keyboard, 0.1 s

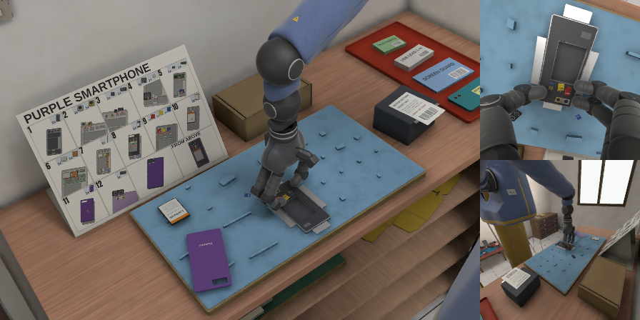R 27 994 944, 0 100 1, -69 1 -72, 42, tips 0 -34 159, 15 31 160, -15 31 160. Camera 1034, -5 68 73, 100 8 0

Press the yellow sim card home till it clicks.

> a6 r2 s8 k1 j1 z5
